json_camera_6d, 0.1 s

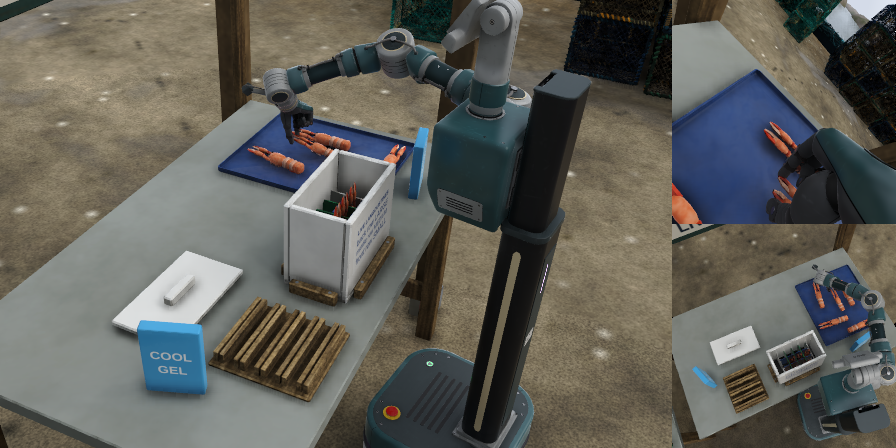R -119 -252 2081, 5 84 54, 36 -52 77, 13, tips 15 27 124, 15 66 126, 7 44 69, -10 40 61, -21 39 56. Base. Camera 1063, 4 -81 -58
{"arm": {"position": [-0.119, -0.252, 2.081], "rotation": [-0.931, -0.159, 0.328, 0.361, -0.520, 0.774], "gripper": 0.013, "thumb": [0.015, 0.027, 0.124], "index": [0.015, 0.066, 0.126], "middle": [0.007, 0.044, 0.069], "ring": [-0.010, 0.040, 0.061], "little": [-0.021, 0.039, 0.056]}, "base": [0.000, 0.000, 0.000]}

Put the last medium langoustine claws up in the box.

{"arm": {"position": [-0.095, -0.289, 2.044], "rotation": [-0.907, -0.007, 0.421, 0.363, -0.517, 0.775], "gripper": 0.000, "thumb": [0.015, 0.033, 0.123], "index": [0.016, 0.059, 0.124], "middle": [0.007, 0.044, 0.067], "ring": [-0.010, 0.040, 0.061], "little": [-0.021, 0.039, 0.054]}, "base": [0.000, 0.000, 0.000]}
